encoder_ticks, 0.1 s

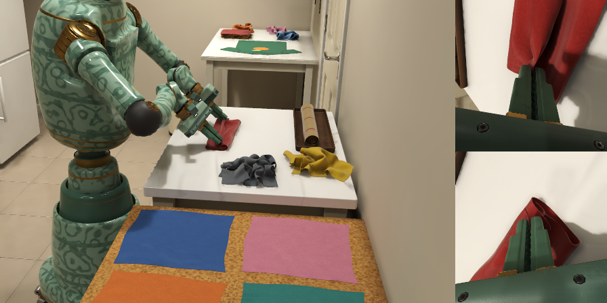R joints 65 36 -93 128 42 -112 -6, 462 -112 861, 75 0 -67, -47 -70 -53, 3. L joints 45 33 -73 128 35 -116 21, 456 110 859, 74 2 -67, -67 6 -74, 3. Torso joints 295. Base. Camera 630 -1650 1461, -8 92 -38, 100 9 2
2785,2456,991,3504,2530,775,1983,3,2556,2419,1218,3506,2451,728,2285,3,295,0,0,2048

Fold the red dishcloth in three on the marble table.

2791,2457,997,3505,2542,775,1978,6,2556,2419,1218,3506,2451,728,2285,5,294,0,0,2048
